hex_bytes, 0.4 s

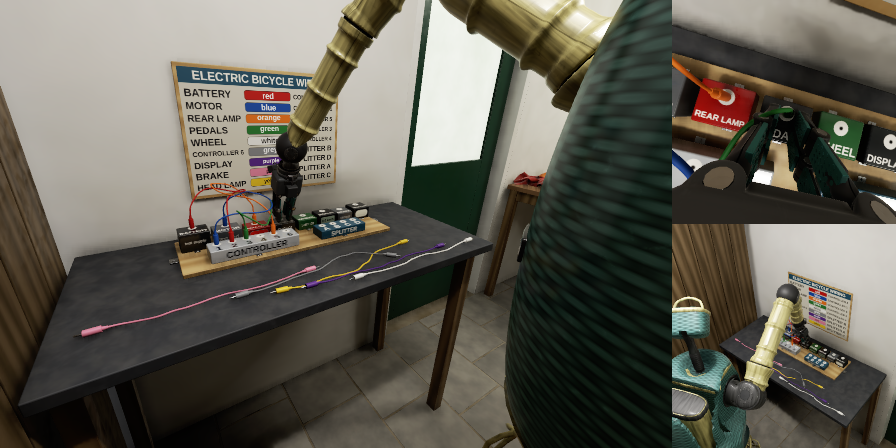R -163 330 908, -20 94 29, 86 2 52, 22. Base. Camera 408, 1 37 93, 100 -3 0

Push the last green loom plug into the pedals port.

80E7E85128577728A1CCE800800800
